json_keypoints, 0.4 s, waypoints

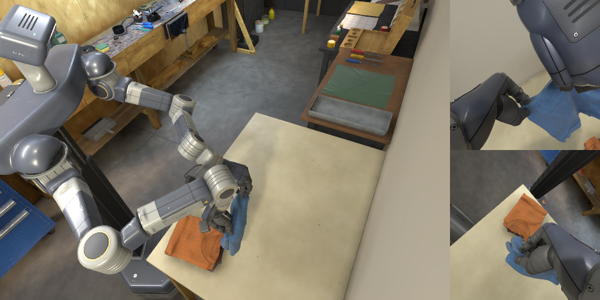R 545 -283 1079, 45 -15 -88, -83 29 -47, 2, tips 20 33 125, 22 51 126, 4 48 126, -12 47 122, -27 49 109. L 591 -156 1077, 22 -7 -97, -92 31 -23, 2, tips 8 -33 124, 21 -48 125, 4 -52 128, -12 -47 122, -28 -49 109. Base. Camera 635 -643 1859, -11 66 -75, 99 5 -10
{"right": {"points": [491.6, -264.3, 1184.3, 554.4, -285.7, 1083.7, 536.2, -279.5, 1073.5], "thumb": [20.0, 32.5, 124.7], "index": [21.6, 50.6, 125.8], "middle": [4.2, 47.9, 125.8], "ring": [-12.4, 47.3, 121.8], "little": [-27.2, 49.2, 109.3]}, "left": {"points": [564.7, -147.2, 1194.2, 580.5, -152.2, 1074.9, 600.5, -159.0, 1079.8], "thumb": [8.3, -33.3, 123.6], "index": [21.1, -47.9, 124.9], "middle": [4.2, -52.0, 127.7], "ring": [-12.5, -47.3, 122.0], "little": [-27.9, -48.5, 109.3]}, "base": [0.0, 0.0, 0.000]}

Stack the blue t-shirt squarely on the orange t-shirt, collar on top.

{"right": {"points": [492.4, -264.2, 1184.2, 554.5, -285.5, 1083.2, 537.8, -279.8, 1073.7], "thumb": [20.5, 74.3, 103.3], "index": [17.8, 26.0, 113.1], "middle": [5.2, 36.1, 118.4], "ring": [-12.4, 46.8, 121.6], "little": [-27.5, 49.4, 109.3]}, "left": {"points": [565.6, -146.7, 1193.8, 582.1, -151.9, 1074.6, 600.6, -158.2, 1079.1], "thumb": [20.6, -73.5, 103.2], "index": [18.2, -25.5, 112.9], "middle": [5.2, -35.4, 118.3], "ring": [-12.5, -47.6, 122.0], "little": [-27.8, -49.2, 109.3]}, "base": [-34.8, -60.0, 0.069]}
